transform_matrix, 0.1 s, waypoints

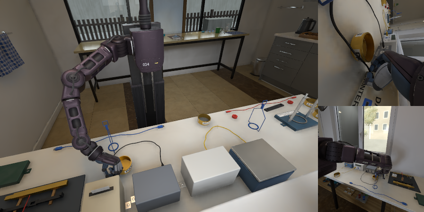R 569 -276 34, 60 0 -80, 0 100 0, 0, tips 15 27 90, 16 43 91, 5 37 62, -8 34 55, -18 33 50. Base. Camera 926 -157 616, -79 19 -58, 26 97 -4
matrix: -0.799 -0.004 0.601 0.569 -0.002 1.000 0.004 -0.276 -0.601 0.002 -0.799 0.034; gripper: 0.000; thumb: 0.015 0.027 0.090; index: 0.016 0.043 0.091; middle: 0.005 0.037 0.062; ring: -0.008 0.034 0.055; little: -0.018 0.033 0.050
base: 0.000 0.000 0.000

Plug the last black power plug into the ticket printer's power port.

matrix: -0.803 -0.006 0.596 0.570 -0.007 1.000 0.000 -0.277 -0.596 -0.004 -0.803 0.034; thumb: 0.016 0.041 0.084; index: 0.019 0.030 0.083; middle: 0.005 0.037 0.059; ring: -0.008 0.034 0.053; little: -0.018 0.033 0.048
base: 0.000 -0.001 0.000
